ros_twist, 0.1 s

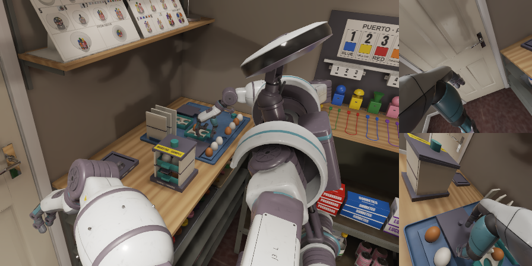R 440 -526 96, 0 -1 -100, 93 37 0, 33, tips 21 21 153, 21 94 154, 9 54 92. L 547 417 304, 1 0 -100, -100 -1 -1, 119, tips 22 14 152, 30 -130 154, 6 -130 154. Base. Camera 99 837 931, 23 -83 -51, -95 -29 5

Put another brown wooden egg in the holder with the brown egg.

right_twist: {linear: {x: -0.103, y: 0.149, z: -0.008}, angular: {x: 0.02, y: 0.08, z: -0.10}}
right_gripper: {position: 0.033}
right_thumb: {thumb_x: 0.000, thumb_y: 0.000, thumb_z: 0.000}
right_index: {index_x: 0.000, index_y: 0.000, index_z: 0.000}
right_middle: {middle_x: 0.000, middle_y: 0.000, middle_z: 0.000}
left_twist: {linear: {x: 0.000, y: 0.000, z: 0.000}, angular: {x: 0.00, y: 0.00, z: 0.00}}
left_gripper: {position: 0.119}
left_thumb: {thumb_x: 0.000, thumb_y: 0.000, thumb_z: 0.000}
left_index: {index_x: 0.000, index_y: 0.000, index_z: 0.000}
left_middle: {middle_x: 0.000, middle_y: 0.000, middle_z: 0.000}
cmd_vel: {linear: {x: 0.000, y: 0.000}, angular: {z: 0.00}}
